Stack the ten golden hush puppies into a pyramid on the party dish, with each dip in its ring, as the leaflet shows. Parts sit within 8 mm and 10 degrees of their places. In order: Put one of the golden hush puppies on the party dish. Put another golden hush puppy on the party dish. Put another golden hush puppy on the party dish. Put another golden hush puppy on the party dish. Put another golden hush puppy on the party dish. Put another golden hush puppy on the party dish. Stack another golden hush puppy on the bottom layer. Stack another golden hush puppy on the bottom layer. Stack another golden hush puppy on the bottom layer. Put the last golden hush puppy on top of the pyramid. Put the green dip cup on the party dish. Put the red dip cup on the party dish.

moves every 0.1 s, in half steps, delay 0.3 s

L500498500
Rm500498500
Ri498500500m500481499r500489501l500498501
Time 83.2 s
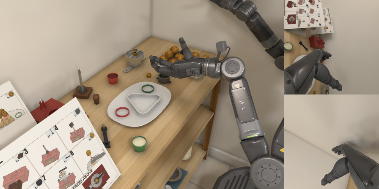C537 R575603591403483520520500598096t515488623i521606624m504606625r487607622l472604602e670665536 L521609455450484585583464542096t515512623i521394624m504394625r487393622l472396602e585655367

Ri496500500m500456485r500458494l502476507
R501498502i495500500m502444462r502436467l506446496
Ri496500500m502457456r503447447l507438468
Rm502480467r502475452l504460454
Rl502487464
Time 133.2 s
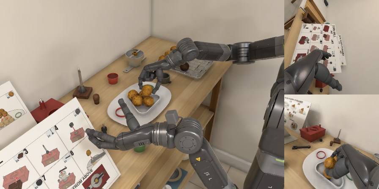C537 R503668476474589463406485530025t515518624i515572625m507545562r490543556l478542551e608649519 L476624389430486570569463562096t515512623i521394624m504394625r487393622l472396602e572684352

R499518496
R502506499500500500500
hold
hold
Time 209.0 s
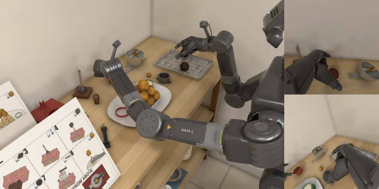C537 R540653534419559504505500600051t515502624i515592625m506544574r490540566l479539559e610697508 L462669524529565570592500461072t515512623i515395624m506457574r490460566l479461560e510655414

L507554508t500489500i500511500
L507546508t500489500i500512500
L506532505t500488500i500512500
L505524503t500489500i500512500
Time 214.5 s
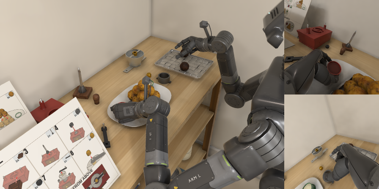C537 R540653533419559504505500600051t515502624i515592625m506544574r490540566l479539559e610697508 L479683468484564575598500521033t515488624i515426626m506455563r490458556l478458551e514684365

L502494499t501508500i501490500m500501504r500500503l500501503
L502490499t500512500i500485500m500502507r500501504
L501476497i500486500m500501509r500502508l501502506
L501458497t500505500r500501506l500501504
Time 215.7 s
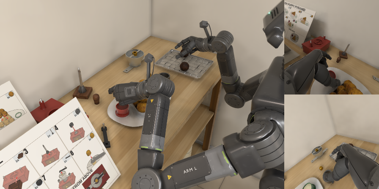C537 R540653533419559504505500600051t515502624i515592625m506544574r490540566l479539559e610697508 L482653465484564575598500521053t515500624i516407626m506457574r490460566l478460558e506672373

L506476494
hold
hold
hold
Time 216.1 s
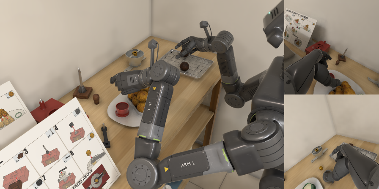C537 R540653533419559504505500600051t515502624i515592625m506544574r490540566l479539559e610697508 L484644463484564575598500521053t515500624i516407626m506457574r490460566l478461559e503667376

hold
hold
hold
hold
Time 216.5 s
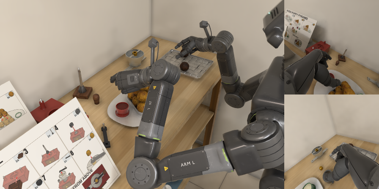C537 R540653533419559504505500600051t515502624i515592625m506544574r490540566l479539559e610697508 L484644463484564575598500521053t515500624i516407626m506457574r490460566l478461560e503667376

hold
hold
hold
hold
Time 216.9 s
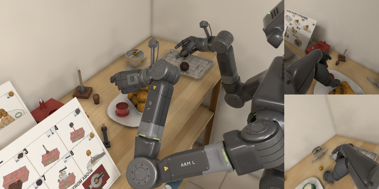C537 R540653533419559504505500600051t515502624i515592625m506544574r490540566l479539559e610697508 L484644463484564575598500521053t515500624i516407626m506457574r490460566l478461560e503667376

done
